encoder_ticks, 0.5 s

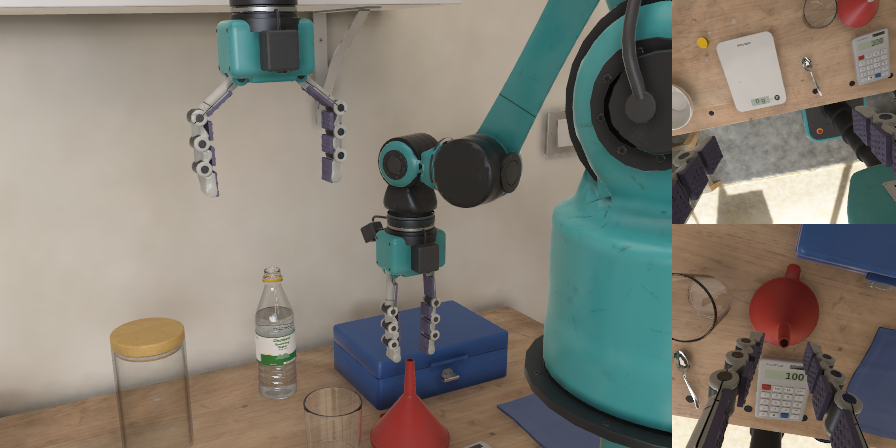R joints -24 62 152 0 90 24, 549 50 152, 0 0 -100, 0 -100 0, 40. L joints 15 9 129 0 90 -15, 425 285 421, 0 0 -100, 0 -100 0, 116. Torso joints 467. Camera -231 518 570, 88 -40 -26, -42 -91 -2
1778,2757,3780,2049,3073,2319,40,2219,2147,3515,2048,3072,1877,116,467

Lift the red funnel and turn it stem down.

1779,2828,3814,2050,3074,2318,40,2220,2147,3515,2048,3072,1877,116,467
